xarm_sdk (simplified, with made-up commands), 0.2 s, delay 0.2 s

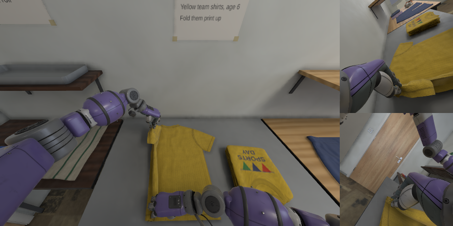R 245 55 33, 0 50 -87, 0 87 50, 0, tips 15 37 125, 22 51 126, 3 51 127, -13 47 122. L 605 93 114, -4 9 -100, -32 94 10, 0, tips 14 -38 125, 22 -49 125, 4 -50 125, -12 -47 122. Base. Head 0 40. Camera 164 0 582, 77 0 -64, 0 -100 0
right.set_servo_cartesian([245.2, 55.3, 32.9, 150.0, -0.1, 179.8])
right.set_gripper_position(0)
right.move_thumb(15.0, 36.8, 125.4)
right.move_index(21.9, 50.7, 125.8)
right.move_middle(3.3, 51.0, 127.3)
right.move_ring(-12.5, 47.3, 122.1)
left.set_servo_cartesian([605.4, 92.8, 114.1, 174.3, -0.3, -160.9])
left.set_gripper_position(0)
left.move_thumb(13.6, -37.9, 124.6)
left.move_index(21.9, -48.9, 125.2)
left.move_middle(3.8, -50.3, 125.4)
left.move_ring(-12.4, -47.3, 121.9)
base.move(0.0, 0.0, 0.0)
head.move(-0.1, 40.1)

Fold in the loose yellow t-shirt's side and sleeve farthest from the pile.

right.set_servo_cartesian([245.2, 55.2, 32.8, 150.0, -0.2, 179.8])
right.move_thumb(20.5, 79.7, 102.0)
right.move_index(18.5, 25.5, 113.0)
right.move_middle(5.2, 35.1, 118.4)
right.move_ring(-12.5, 47.6, 122.0)
left.set_servo_cartesian([605.4, 98.0, 114.1, 174.6, -0.3, -161.0])
left.move_thumb(20.6, -77.6, 103.1)
left.move_index(17.8, -25.3, 113.3)
left.move_middle(5.1, -38.4, 119.0)
left.move_ring(-12.4, -48.0, 121.9)
base.move(0.0, 0.2, 0.0)
